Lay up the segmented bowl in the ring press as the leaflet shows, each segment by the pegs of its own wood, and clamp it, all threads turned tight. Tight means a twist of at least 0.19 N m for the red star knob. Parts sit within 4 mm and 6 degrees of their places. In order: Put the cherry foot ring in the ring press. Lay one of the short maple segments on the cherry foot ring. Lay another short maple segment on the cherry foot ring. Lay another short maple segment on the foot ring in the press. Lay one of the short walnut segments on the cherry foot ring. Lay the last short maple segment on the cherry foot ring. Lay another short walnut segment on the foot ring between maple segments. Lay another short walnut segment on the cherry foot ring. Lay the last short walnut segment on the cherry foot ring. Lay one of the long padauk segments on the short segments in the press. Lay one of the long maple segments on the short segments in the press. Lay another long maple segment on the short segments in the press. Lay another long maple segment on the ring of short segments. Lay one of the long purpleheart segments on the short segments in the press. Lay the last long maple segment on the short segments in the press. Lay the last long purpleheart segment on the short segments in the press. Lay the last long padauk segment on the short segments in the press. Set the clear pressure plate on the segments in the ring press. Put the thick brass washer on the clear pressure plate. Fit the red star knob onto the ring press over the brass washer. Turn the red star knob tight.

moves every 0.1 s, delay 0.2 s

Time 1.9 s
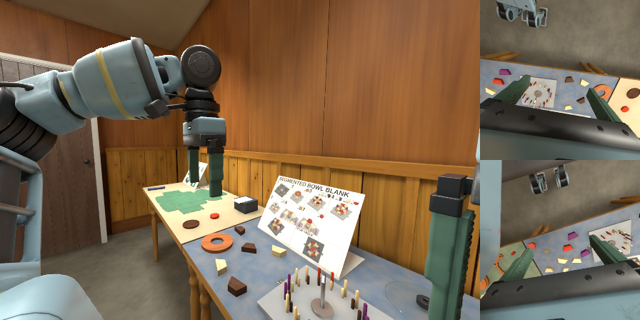C506 R541530262500600500448500585110e576512204 L481524334500600501448499585110e413497312 E558506

hold
R500501500 L500501500
Re501497498 Le499497501
Re502494497 Le497494502
Re503493497 Le496491502
Re504493498 Le496490503
Re504492498 Le495489504
Re505492498 Le495488504
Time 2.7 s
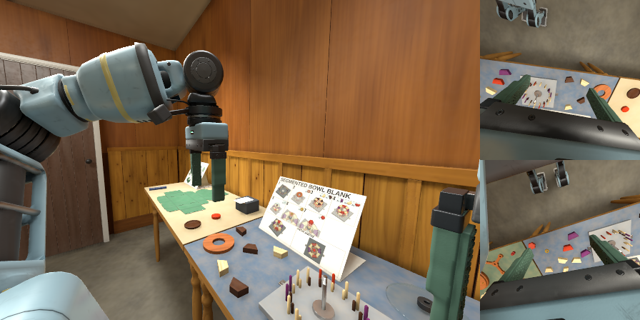C507 R542534262500600500448500585110e577513203 L482527334500600501448499586110e413498313 E559506

R500501500e505491497 Le495487504
Re504490497 Le496487503
R500500500e503491497 Le496488503
Re503492498 L500500499e496490503
Re502494499 Le497491503
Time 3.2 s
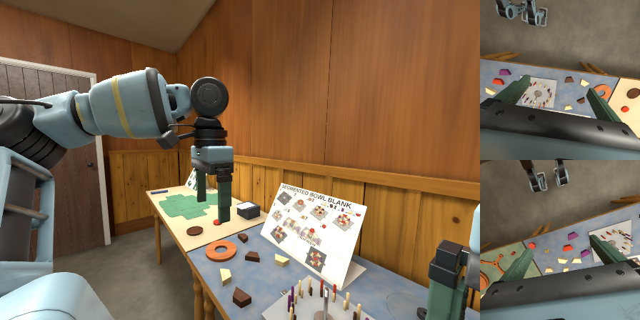C507 R544544264500600500448500586110e582518203 L485538336500600501448499585110e413501316 E559506

R500499500
Re501497499 L500499500e499497501
Le499498500
hold
hold
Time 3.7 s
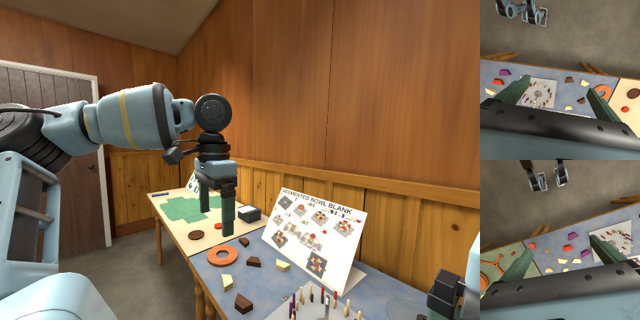C507 R546550265500600500448500586110e584521203 L486544337500600501448499585110e413503318 E559506

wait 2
L499500501
L498502503500499499500
L496504505499497498500
L494506508498496498500
L492508510498495498500
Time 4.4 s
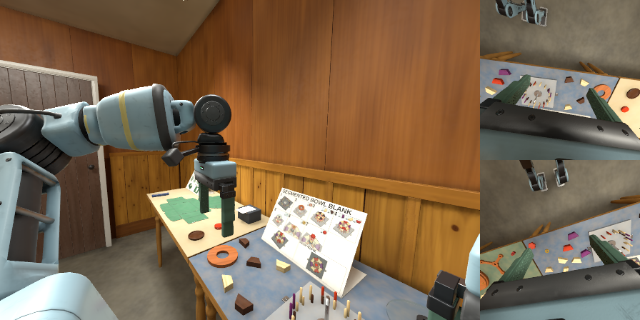C507 R546550265500600500448500586110e584521203 L486544337501600501448500585110e412504319 E559506

L491511512498493497500
L491515513497492496500e488520509
L491518514496492496500e488525512
L491522515495492496500e488526512
L493525515495492496500e489528512
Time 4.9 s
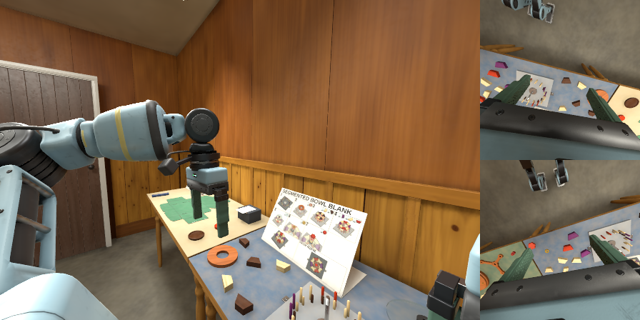C507 R546550265500600500448500586110e584521203 L482549343507600497438507579110e407511322 E559506

L496528513495492497500e491531514
L499531512494493497500e494533516
L502533510493493497500e497534516
L507536507493494498500e501536518
L512537504494496499500e505536519
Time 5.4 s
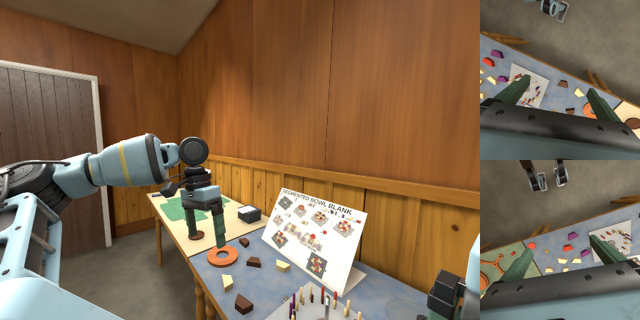C507 R546550265500600500448500586110e584521203 L479564350515598488429519567110e401528329 E559506

L517537501495497499500e509535519
L521537497495498500500e515534520
L524535494496499501500e519532520
L527533492497501502500e521528519
L530530489498502502500e526523520
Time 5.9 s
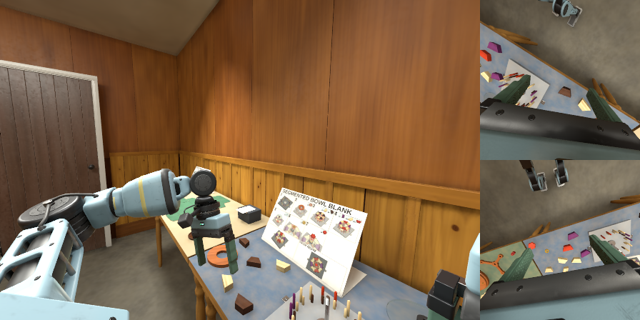C507 R546550265500600500448500586110e584521203 L486584352519596477424529559110e405547339 E559506

L532527487499503502500
L532524485501503503500
Re500500500 L530522485502504503500e532511514
L529518485504505503500e532504513
L529516485506505503500e535501512
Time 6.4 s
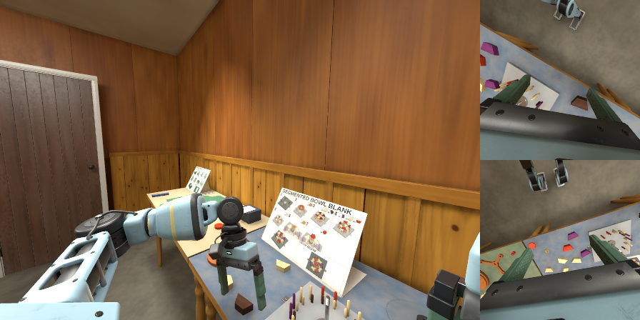C507 R546550265500600500448500586110e584521203 L503600346513596474425527561110e420561349 E559506

L526514486506505504500e533499510
L522511488506504503500e531497507
L519508490507504502500e529494505
L517507491507504502500e526492504
L514506493507503502500e523492503
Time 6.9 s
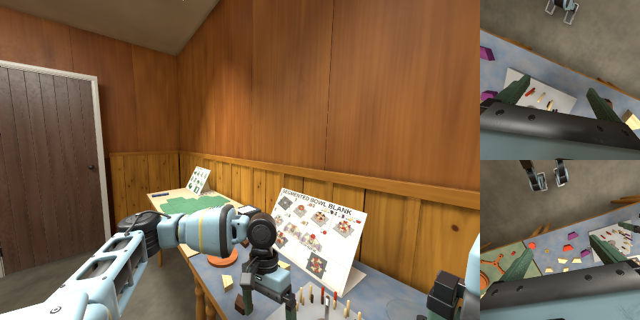C507 R546550265500600500448500585110e584522203 L517609339505598483429516569110e438562355 E559506

L512504495507503502500e521492502
L510502496506503502500e518492501
L508501497505502501500e513492501
L506502498505501501500e511494500
L503502499e507497500
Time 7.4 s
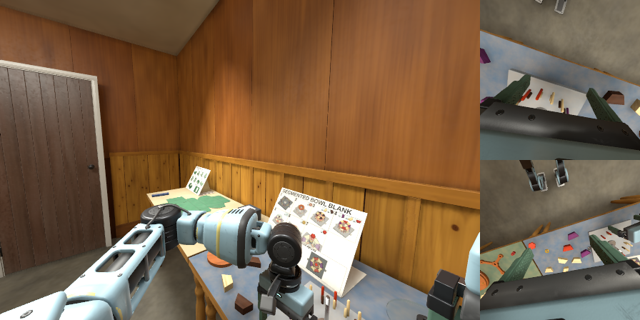C507 R546550265500600500448500585110e584522203 L525611335500600495433504575110e450557357 E559506

L503500500502501500500e504495500
Le501499500
hold
hold
hold
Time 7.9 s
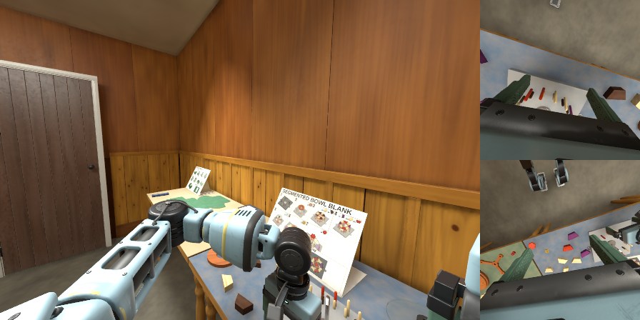C507 R546550265500600500448500586110e584521203 L527612335499600501435499576110e454554357 E559506

R508502490500496500460e505495486
R517504479500492500460e512496472
R526508467500489500460e519503462
R533515459500486500460e522508452
R537521456500484500469e523516447
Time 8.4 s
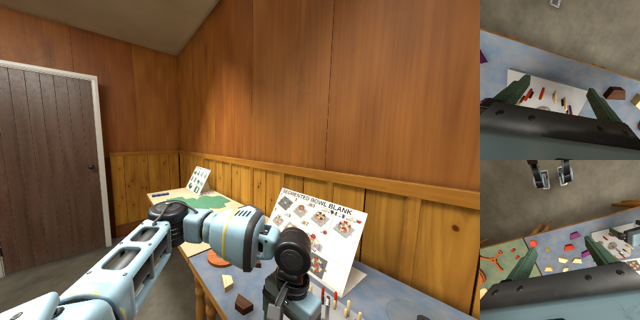C507 R551551258500600500441500581085e587520197 L527612335499600501435499576110e454555357 E559506

R537524455500483500500e518516444
R536527456499483500500e514518444
R535529456500484500500
R536531457500484500500
R536532457499484500500 L500500500
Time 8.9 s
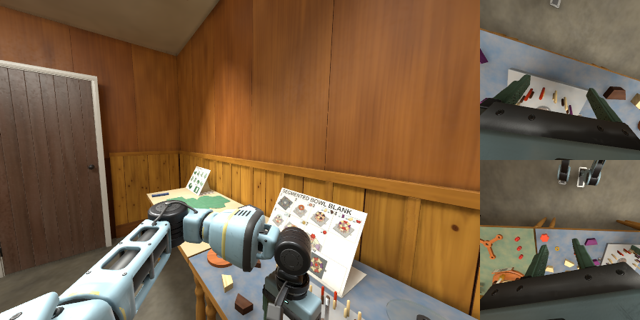C507 R571564234500600500420500559047e598528168 L527612335499600501435499576110e454555357 E559506

R535532458499484500500
R535532458500484499500e492528448
R535532457500484499500e486523448
R535532457500484500500
R535531458500484500500
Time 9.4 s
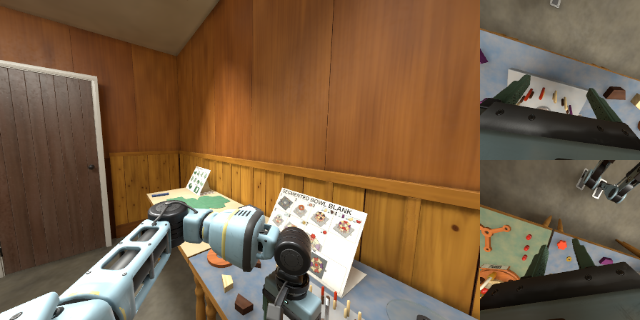C507 R590582211500600501406500533047e599546139 L527612335499600501435499576110e454555357 E559506

R536530458500484499500
R534529458500484499500
R531525462500486499500
R525518470500489499500
R517511480499492500500
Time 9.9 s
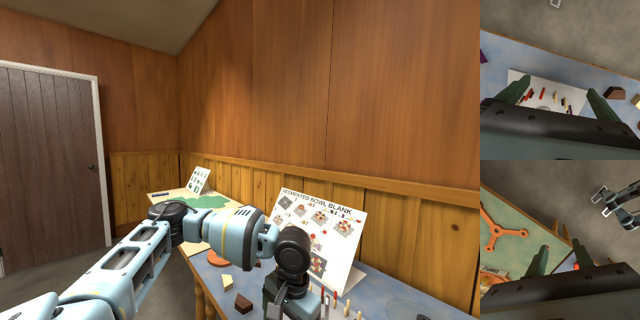C507 R609598187500600501400500504047e587557116 L527611335499600501435499576110e454555357 E559506

R508505490499496500500
hold
hold
hold
hold
hold
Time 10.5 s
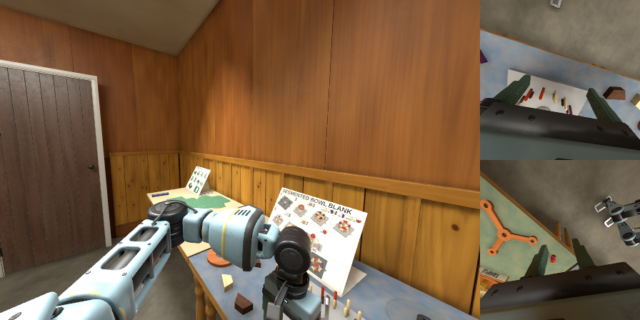C507 R615602180500600500400500494047e583559111 L527611335499600501435499576110e454555357 E559506

B502503503
B506508508
B510514514
R501500502 B514520520
B518525525
B521529529
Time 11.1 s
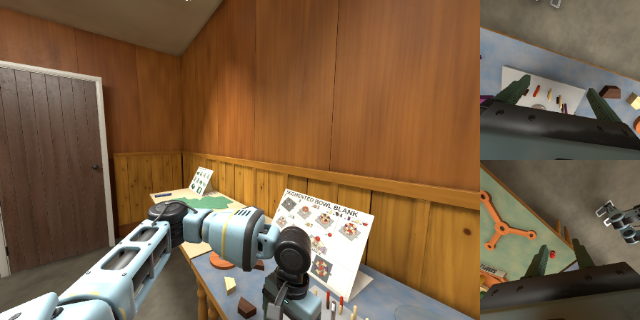C506 R615602180500600500400500494047e583559111 L527611335499600501435499576110e454555357 E559506

B523532533
B524534535
B524535536
B525536537
B525536537
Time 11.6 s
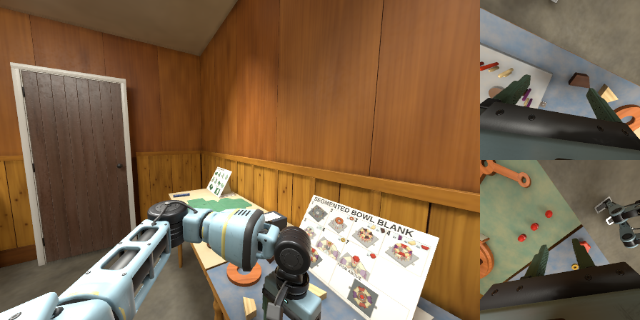C507 R615602180500600500400500494047e583559111 L527611335499600501435499576110e454555357 E559506

B524535535
B522532533
B520529529
B517524525
B514519520
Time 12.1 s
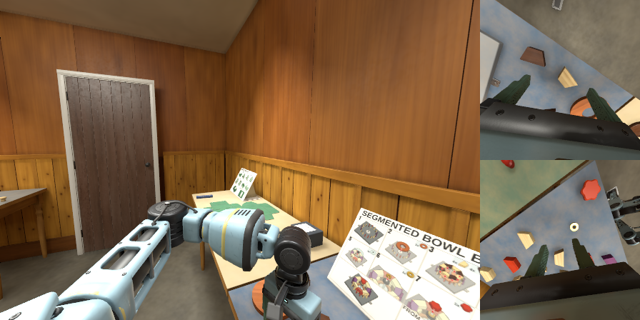C507 R615602180500600500400500494047e583559110 L527611335499600501435499576110e454554356 E559506

B511514515
B507509509
hold
hold
B500500500
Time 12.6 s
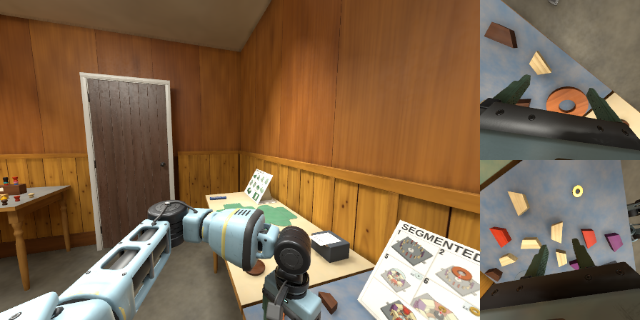C507 R615602180500600500400500494047e583559110 L527611335499600501435499576110e454554356 E559506

E491506
E469523
E437547
E405571
E378590
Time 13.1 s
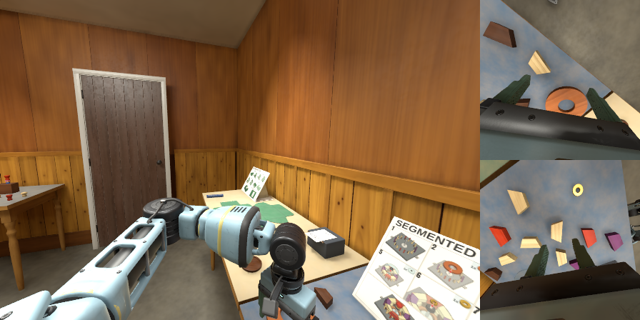C508 R617601184500600500400500490047e588558114 L523611336499600501432499573110e449554354 E556508

E362602
E358605
E368598
E390582
E422558
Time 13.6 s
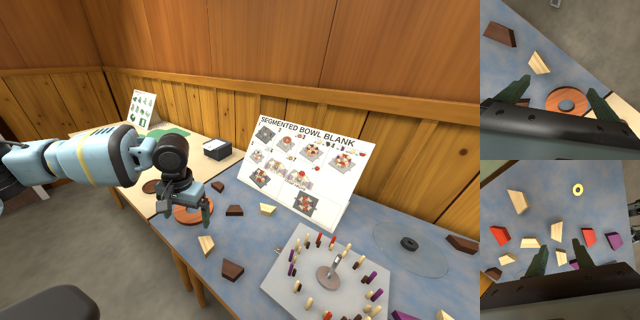C535 R620591262500600500426500433047e638547188 L454600328499600500402499518110e383543299 E520535

hold
hold
hold
hold
hold
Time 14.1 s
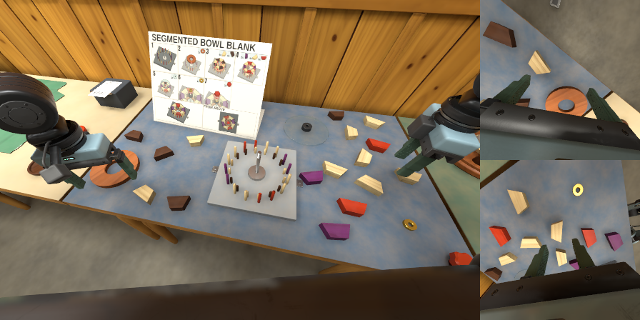C553 R596584310500600500459500409047e642541250 L417593304499600500403499477110e364536249 E496552

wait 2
R512504504 L498502509496500499460
R525510508 L495504519492500498460
R537521511 L494510530488500497460
R544529513 L492514537486500497467
R545532513 L492517537485500497500
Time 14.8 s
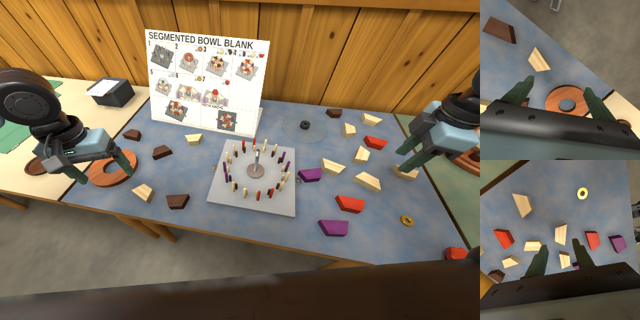C553 R600586313500600500459500409047e643541249 L416594307500600494403499477089e366537252 E496553

R542531512 L493517534486499497500
R536526510 L493514528489499497500
R529518508501500499500 L495510522492500498500e526505524
R519510505 L497507514495500499500
L498503506
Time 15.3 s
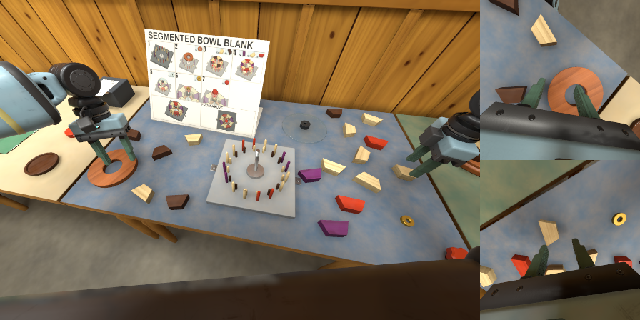C553 R623602319500600500459499409047e644544245 L411602326507595468403499476056e381542271 E496553

R501500501
hold
hold
hold
L500510500
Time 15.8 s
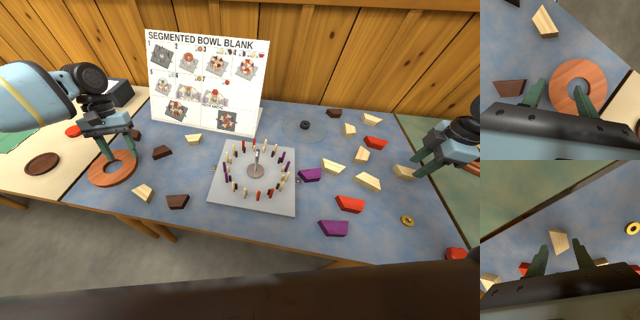C553 R628604321500600500459501409047e644545245 L411604329508593464403499476056e386543276 E496553

L500520500
L500521500
L500516500
L500509500
hold
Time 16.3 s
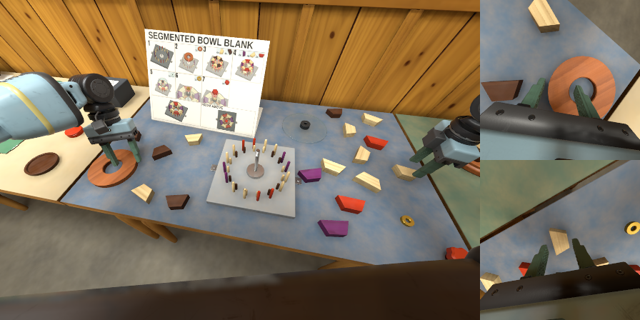C553 R628604321500600500459501409047e644544245 L411611329508593464403499476056e386546276 E496553

L500500500
L500500500500500499460
L500500500500500499460
L500500500500500500460
L500501500500500500490
L500500500500500500490
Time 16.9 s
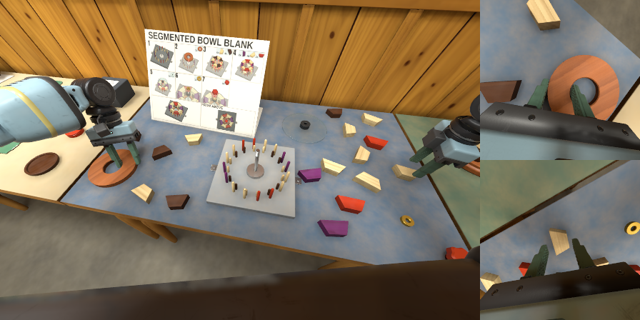C553 R628604321500600501459501409047e644545245 L411612330509593464403500476043e387547276 E496553

L500500500500500500490
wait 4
L501492500
L504483500
L516479500500497500500
L531480500500494500500e505489504
L545479500500491501500e510488508
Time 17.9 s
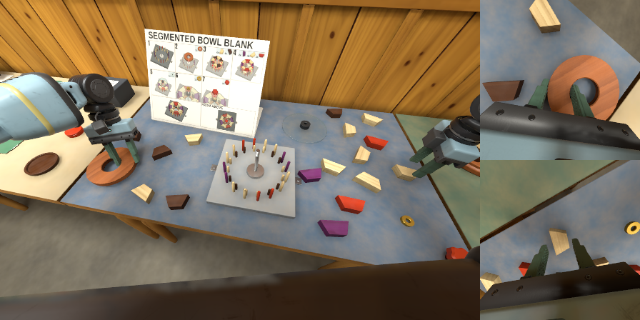C553 R628604321500600500459501409047e644544245 L411609329509593464403500476043e386546276 E496553

L554477501500489501500e515489511
L559477501500489500500e518491512
L561478501500488499500e521492514
L562479500499488499500e524492514
L561480500500488500500e527489514
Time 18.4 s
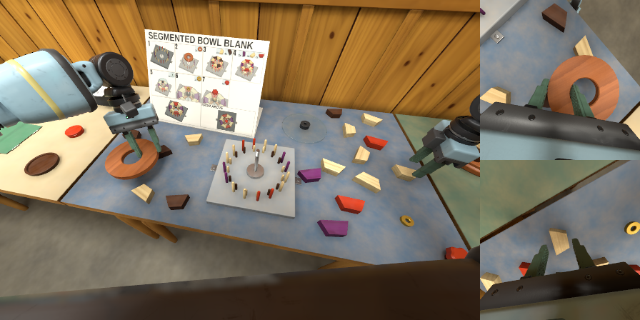C553 R628604321500600500459501409047e644545245 L436597330514593467408500460043e392540281 E496553

L562481500500488500500
L562483501500487499500
L562485501500487500500
L562485501500488500500e539489512
L562487501500488500500
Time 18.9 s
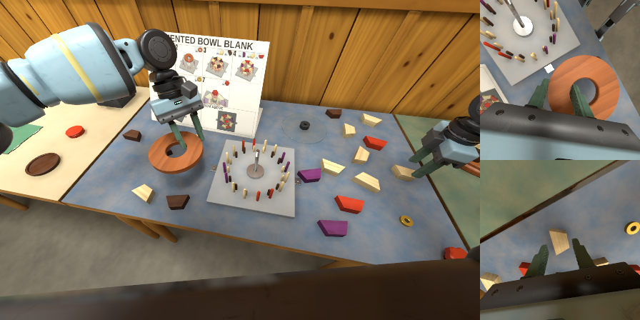C553 R628605321500600500459501409047e644545246 L470587330522593470420500440043e408536288 E496553

L562489501501487500500
L560492500501488500500
L555496500500489500500
L543499501500491499500e533496501
L528500501500494499500e523496500
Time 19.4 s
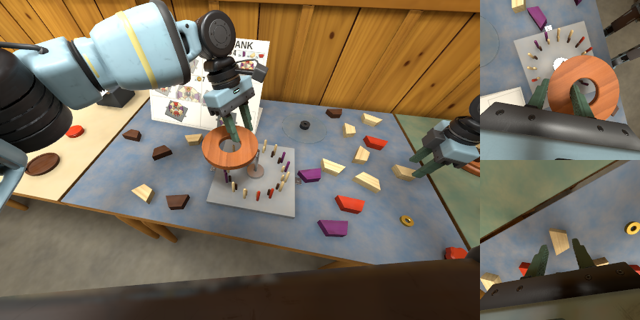C553 R628605321501600500459501409047e644545245 L504580331528593477436500423043e430532294 E496553

L513500501e512500500
hold
hold
R500499500
R500501499 L500501499
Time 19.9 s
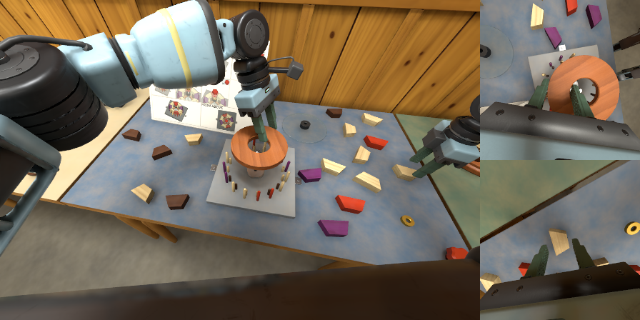C553 R628604321501600500460501409047e644544245 L518580331531593479444500417043e442531294 E496553

R499509500 L500509499500501500500
R498517501500500501500 L500518499501503500500
R499517501 L500528500
R500512500 L500534500
R500507500 L500536500
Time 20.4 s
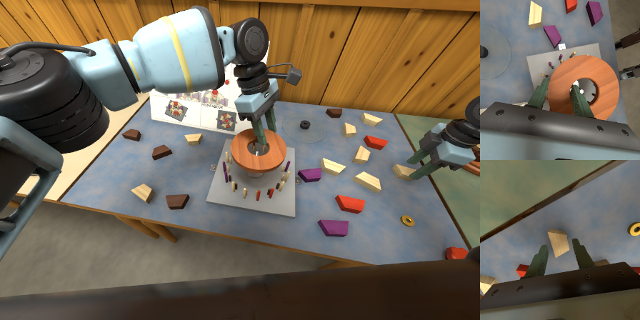C553 R627608321500600501459500409047e644545246 L518584331531593479442501418043e441533294 E496553

R500504500500500500460 L500532499
R500502500500500500460 L500524500
R500501500500500500460 L500518500e503506500
R500500500500500500490 L500513500
R500500500500500500490 L500508499
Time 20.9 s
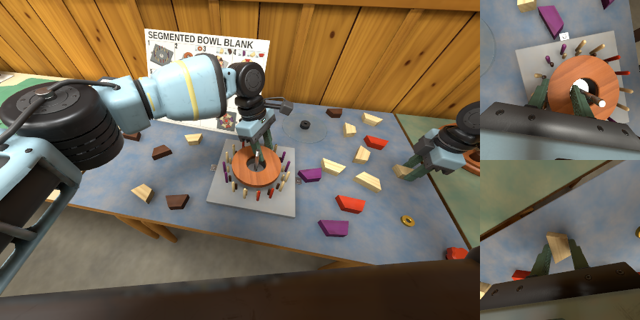C553 R627612321500600500459500409034e643546246 L518601331531593479442501419043e442543294 E496553

R500500500500500500490 L500506499
L501506500499500500510
L500502501500500500506
hold
hold
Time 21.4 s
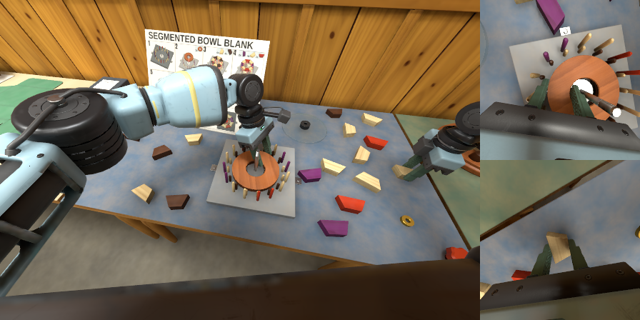C553 R627612321499600500460500409033e643546246 L518606331530593479442501419044e442545294 E496553

hold
hold
R499492500 L502488501
R497485500500501500500 L502473501
R486484499500505500500 L503456501
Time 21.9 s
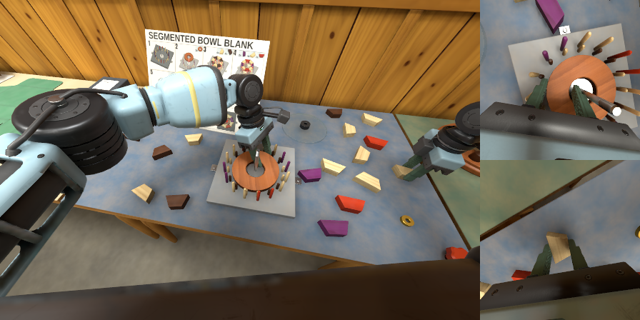C553 R627612321500600500459500409033e644546246 L518606331530593479442500419048e442545294 E496553

R472487499500511500500 L500451501500500500497
R458487499499516500500e496497512 L497458501500501500500e499476499
R448487499499520500500e494497517 L494471501500504500500
R443487499500522500500e492498521 L483486502501514501500
R441488499500522501500 L470499503502526502500
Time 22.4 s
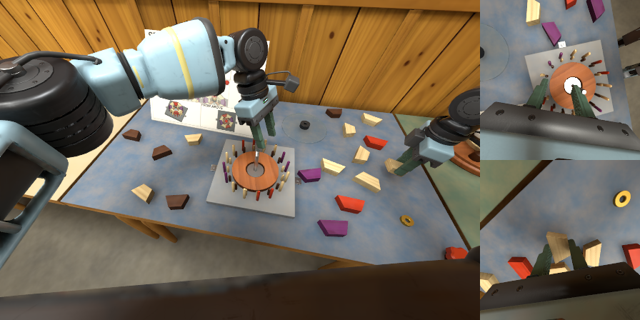C553 R613604321500600500443500418033e643545248 L517585331530593479441501420046e441535294 E496553

R441489499499522501500 L458507503503535503500
R441490499499523501500 L452511503504541503500
R441490498499523500500 L450512501505544502500e479501499
R441490498500523500500e476497535 L450512499505545501500e473498499
R441491498500523500500e472496536 L451512497506545500500e467499498
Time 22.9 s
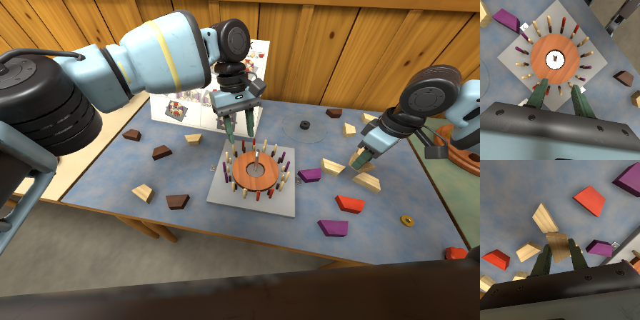C553 R581597320500600500414500449033e636545263 L497586332511595472406501467046e437535294 E496553

R441492499500524501500e468497537 L453512495506545499500e464500495
R441493499500524501500 L454512492505545498500e459499492
R442494498500523500500 L456512490505545498500
R445496498499521500500 L458512487505545497500
R450499499499520500500 L459512485504545496500
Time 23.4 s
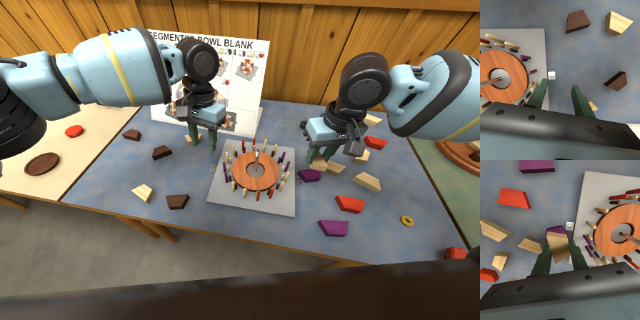C553 R548593319500600501400500490033e619544283 L471593329492598483413501549046e418534292 E496553

R462501499500515500500 L460511482503544495500e453504478
R474502499501510501500 L461511479502545495500e452503473
R488502500500505501500 L464510476501545495500e456505471
R497501500 L465510473500544495500e457507467
L467509471499542495500e459507464
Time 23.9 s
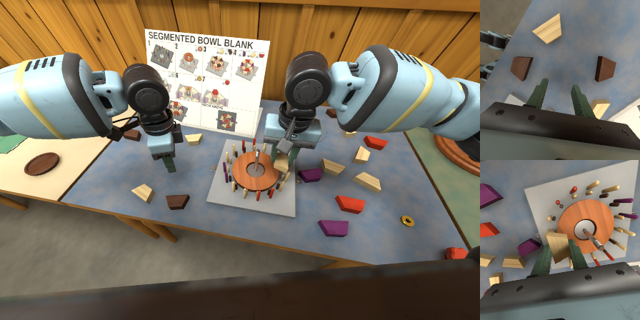C553 R527593318500600500402500518033e601544295 L449599320491600498480500598046e392536280 E496553

L470508471499539495500e466506465
L477505477499531496500e476504472
L485503484499521497500
L493502491499510499500
hold
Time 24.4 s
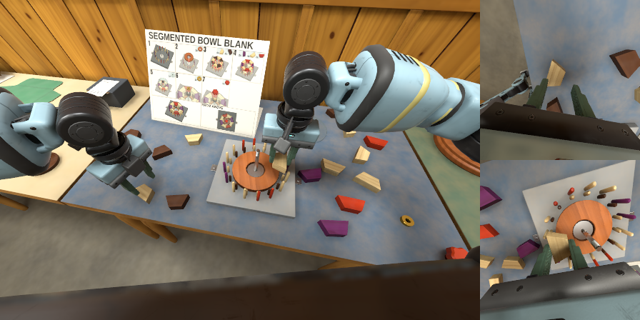C553 R527593318500600500402500519033e600544296 L434603306500600501547500588046e373539262 E496553

hold
hold
R499510501501500499500 L499510501500500500500
R498520502 L498518501
R498523502e499509500 L498518500
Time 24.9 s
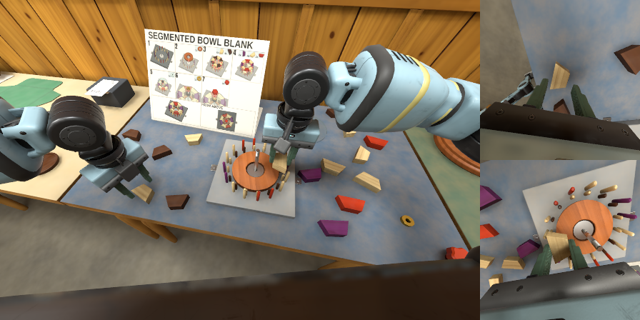C553 R527593318500600500402500519033e600544296 L433604304500600500552500585046e370540259 E496553

R499521501e499506500 L499513500
R500515500 L500508500501500500500
R501508499 L499504500
L499502499
L500501499
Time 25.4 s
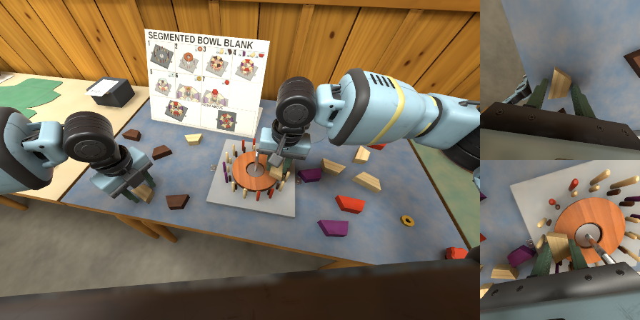C553 R526603319501600501402500519033e599548296 L432611304500600501552499585046e371543260 E496553

hold
R500500500500500500510 L500500501500500500460
L500500501500500500460
L500500500500500500460
hold
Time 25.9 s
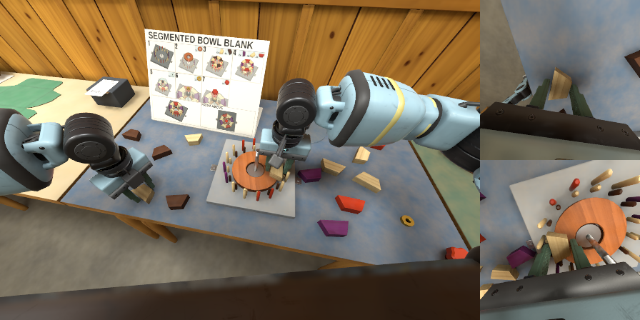C553 R526604319500600501402500519043e600549296 L432611304500600501552499585034e370543259 E496553

hold
hold
R500490500 L501491500
R501479501500499500500 L504483500500499500500
R504477503500495500500 L515480500500498500500
R509482506500490500504 L528482501500496500500e515489519
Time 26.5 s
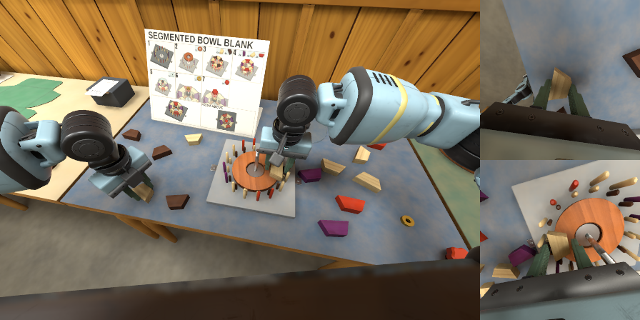C553 R526601319500600501402500518043e600548296 L432609304500600501552499586033e370543259 E496553

R519489512500479500500 L543481502499494501500
R528495518500469500500 L553480503499493500500
R533500522500462500500 L558482502500493500500
R536502524500458500500 L559483502500492500500e543489534
R536503523500458500500 L558486502500492499500e548488531
